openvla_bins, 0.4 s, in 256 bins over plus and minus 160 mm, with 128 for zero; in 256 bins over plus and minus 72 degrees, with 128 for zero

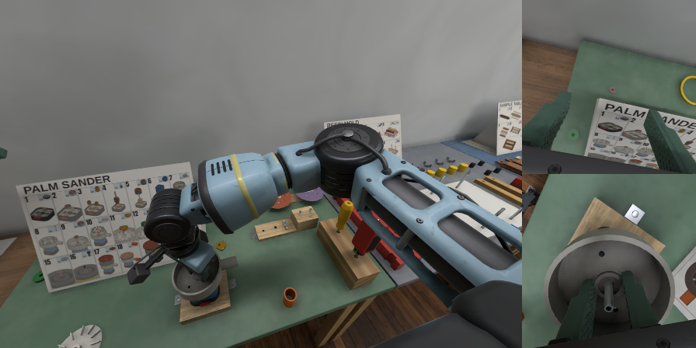R -152 236 444, 2 79 61, -88 -28 38, 29. L -603 -39 383, -16 34 93, 96 -16 22, 78. Base. Head -16 36. Camera 566, 0 -80 -59

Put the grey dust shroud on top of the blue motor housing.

127 129 128 128 128 128 38 128 128 128 128 128 128 180 128 128 128 128 128
